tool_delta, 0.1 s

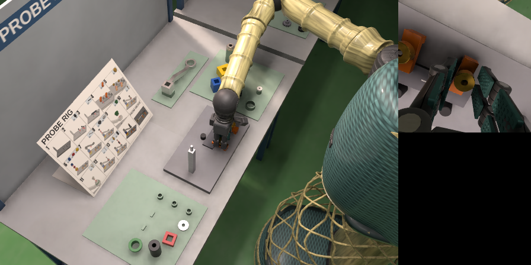R 99 1219 785, 0 100 -1, -34 0 -94, 35. Base. Camera 1281, 1 83 56, 100 -1 0

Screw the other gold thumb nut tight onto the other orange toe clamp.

R500500500500500448500 B500500500
